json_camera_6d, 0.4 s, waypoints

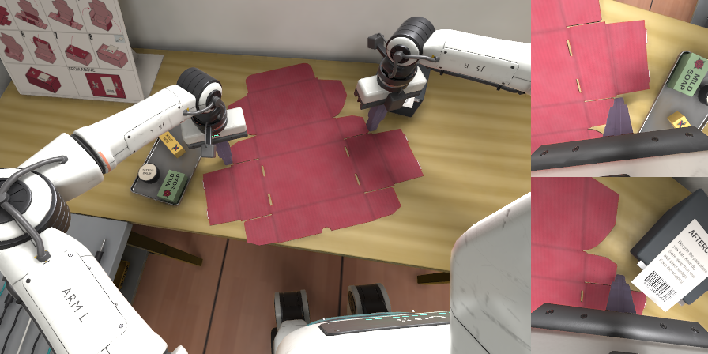R 276 -135 719, 10 38 92, 97 -23 -1, 0. L -98 -47 714, 6 39 92, -97 22 -3, 0. Base. Camera 643, -8 -39 -92
{"right": {"position": [0.276, -0.135, 0.719], "rotation": [-0.213, -0.894, 0.395, 0.972, -0.234, -0.006], "gripper": 0.000}, "left": {"position": [-0.098, -0.047, 0.714], "rotation": [0.218, 0.893, -0.395, -0.974, 0.225, -0.031], "gripper": 0.000}, "base": [0.000, 0.000, 0.000]}

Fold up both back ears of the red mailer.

{"right": {"position": [0.257, -0.144, 0.687], "rotation": [-0.214, -0.892, 0.397, 0.973, -0.229, 0.011], "gripper": 0.000}, "left": {"position": [-0.086, -0.064, 0.683], "rotation": [0.215, 0.894, -0.392, -0.973, 0.229, -0.013], "gripper": 0.000}, "base": [0.000, 0.000, 0.000]}
